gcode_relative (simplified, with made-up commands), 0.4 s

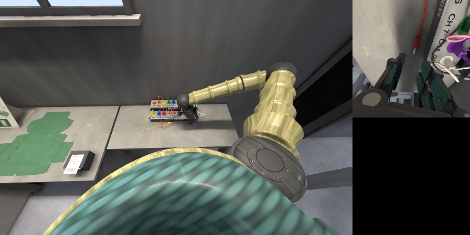R 486 -420 93, -17 -38 -91, 76 -63 13, 35. Base. Head -30 54. Camera 113 -38 836, 50 -29 -81, -51 -86 0

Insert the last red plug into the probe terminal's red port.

G91 G1 X0.1 Y0.5 Z-2.5 A0.0 B0.0 C0.4 S23.7
